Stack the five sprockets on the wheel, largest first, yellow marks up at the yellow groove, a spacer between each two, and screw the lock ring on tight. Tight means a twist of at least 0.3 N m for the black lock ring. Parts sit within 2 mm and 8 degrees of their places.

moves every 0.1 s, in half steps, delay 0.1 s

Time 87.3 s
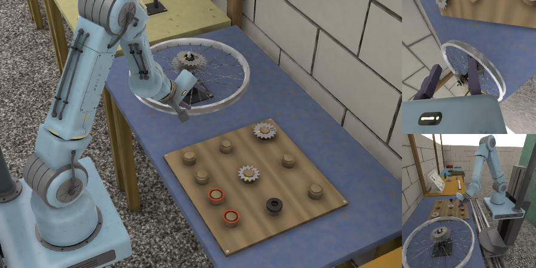C543 R491746550552578535437563455054e450634499

R521518408481478526500
R521520406481478526500
R519520406479478523500
R519522408477480523500
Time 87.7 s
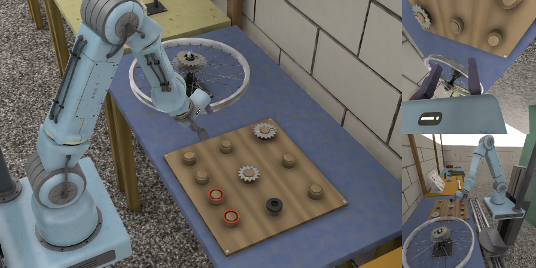C543 R495750529531591529436542436054e454632487

R520526410476480520500
R521530408474478520500e523512508
R519534408474478520500e529518514
R517536415477480517500e536524512
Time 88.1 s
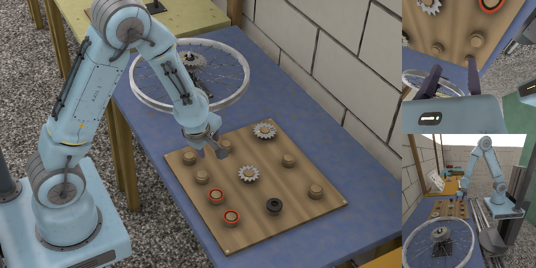C543 R499756509512598515443520420054e458633484

R518542420477482515500
R516540432482486512500
R512536447488492507500
R509530461493496502500e535520487
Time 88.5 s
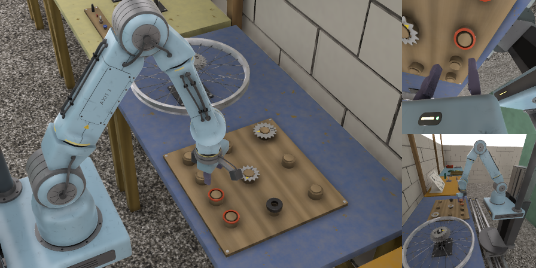C543 R503765491500600501453501412054e469640486

R505520481e523512485
R503510490e512506493
Re504502499
hold
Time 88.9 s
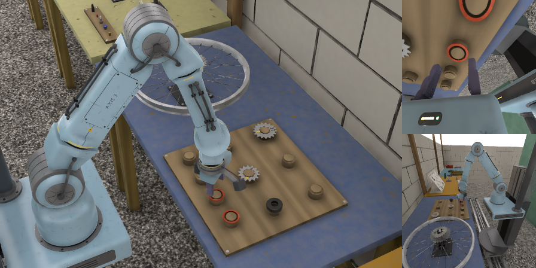C543 R504768488500600500453500412054e472642484

R500500500
hold
R500506500
R500514500
R501524498
R501534498500498500500
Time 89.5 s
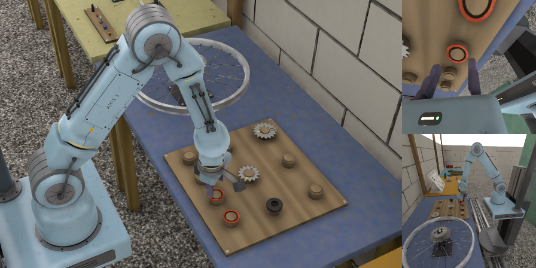C543 R504770489500600500453500412054e474643484

R502534501
R501524502
R499510502
hold
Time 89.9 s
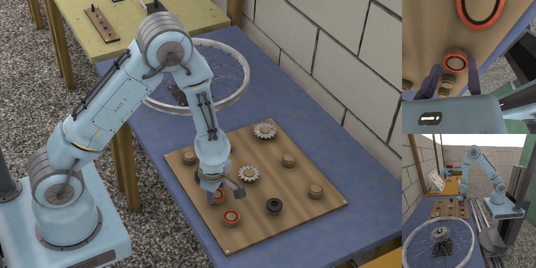C543 R504776488500600500454500411054e479647485

hold
hold
R500500500500500500460
R500500500500500500460
R502498501500502500460
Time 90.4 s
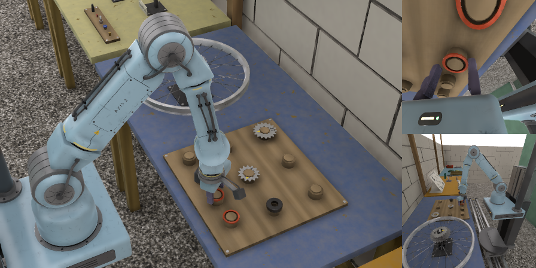C543 R504777489500600500454500411052e479647485

R502496501500502500460
R501486504500500500490
R499472510500502500490
R495456526500504500490
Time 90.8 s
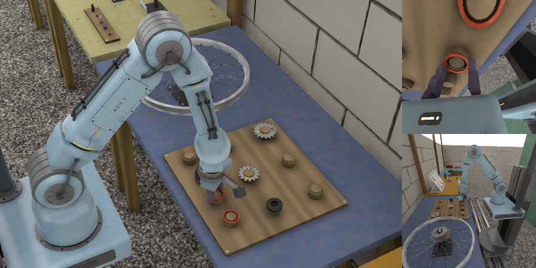C543 R504774489500600500453500412043e478647485

R493444542500506500500
R490440561499510502500e436468537
R487440577499512502500e432472544
R484446589500512500500e436480545
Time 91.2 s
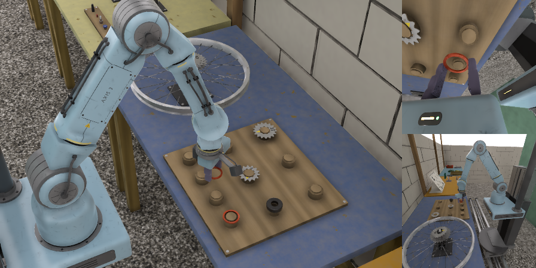C543 R502762500500600500448500415043e467640489

R483452595500512500500e445486543
R483458599500512500500e454492541
R483462599500512500500e460498541
R483466601500512500500e464502540
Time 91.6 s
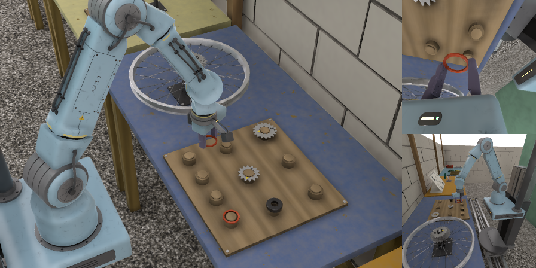C543 R499752521500600500440500420043e455636499

R482468603500512500500e468506541
R482470605500512500500e472510542
R482472603500512500500e476514543
R482476603502512501500e479518546
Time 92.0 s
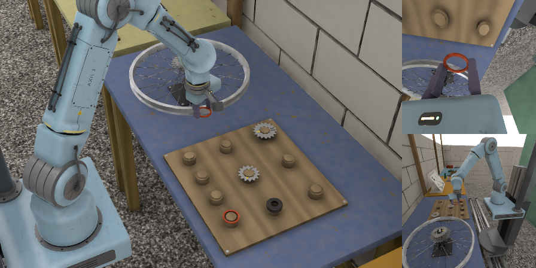C543 R495745544500600500433500426043e447637508

R482476603502512501500
R482478605500514500500
R481480607500514500500
R482484605500512500500
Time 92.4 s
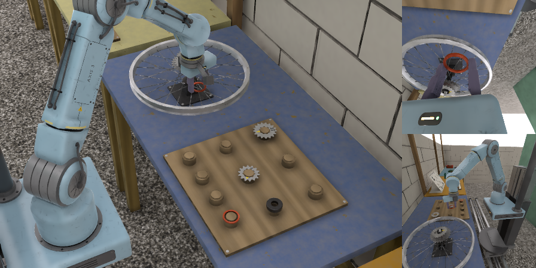C543 R491740567500600500426500433043e443642518

R484484605500512500500
R484486605500512500500
R481490607500512500500e492554560
R481494607502512501500e493562562
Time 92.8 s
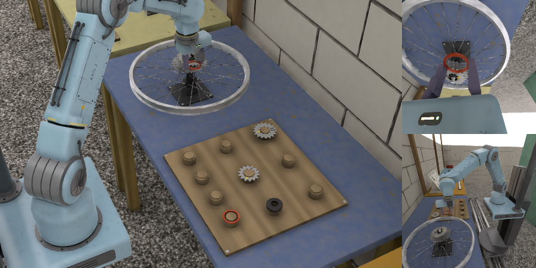C543 R488736590500600499420500440043e441650530

R483500601502510501500
R487508588500508500500
R489514570500506500500
R494518544
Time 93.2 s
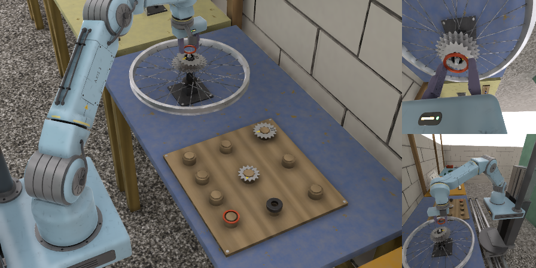C543 R484737610500600499416500446043e441665543

R498518524
R499514510
R499510502
hold
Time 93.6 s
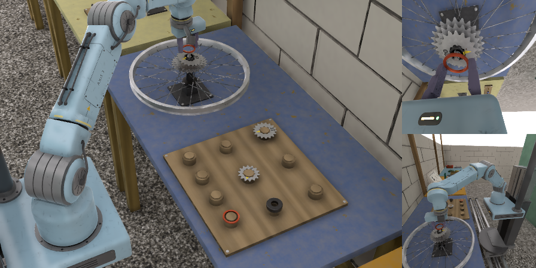C543 R483740615500600500415500447043e442672547

R500502500
hold
hold
R500504500
